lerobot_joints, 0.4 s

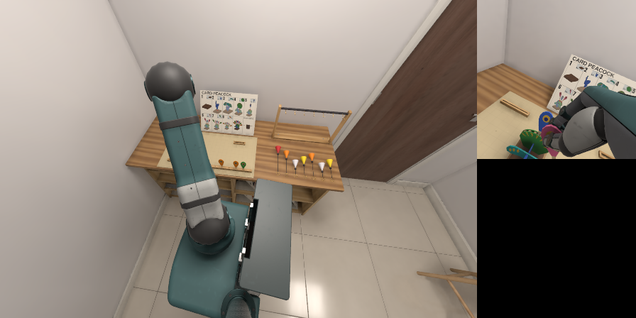R joints 61 34 117 -14 33, 365 -480 1042, 37 1 -93, 7 -100 2, 0, tips 15 40 125, 22 51 126, 4 53 125. Torso joints 776. Base. Head -78 54. Camera -44 102 1718, 12 -57 -81, -98 -21 0
{"j1.pos": 60.7, "j2.pos": 33.7, "j3.pos": 117.3, "j4.pos": -13.9, "j5.pos": 32.5, "grip.pos": 0, "thumb_x.pos": 15.5, "thumb_y.pos": 39.6, "thumb_z.pos": 124.6, "index_x.pos": 22.4, "index_y.pos": 51.4, "index_z.pos": 125.9, "middle_x.pos": 4.4, "middle_y.pos": 53.5, "middle_z.pos": 125.1, "t1.pos": 775.8, "forward.pos": 0.0, "left.pos": 0.0, "turn_left.pos": 0.0, "pan.pos": -77.8, "tilt.pos": 54.4}

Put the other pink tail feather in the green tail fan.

{"j1.pos": 60.9, "j2.pos": 33.7, "j3.pos": 117.4, "j4.pos": -14.0, "j5.pos": 32.5, "grip.pos": 0, "thumb_x.pos": 16.3, "thumb_y.pos": 53.1, "thumb_z.pos": 119.8, "index_x.pos": 20.5, "index_y.pos": 41.2, "index_z.pos": 122.0, "middle_x.pos": 4.6, "middle_y.pos": 48.7, "middle_z.pos": 122.6, "t1.pos": 775.8, "forward.pos": 91.3, "left.pos": -3.1, "turn_left.pos": -4.0, "pan.pos": -77.8, "tilt.pos": 54.4}
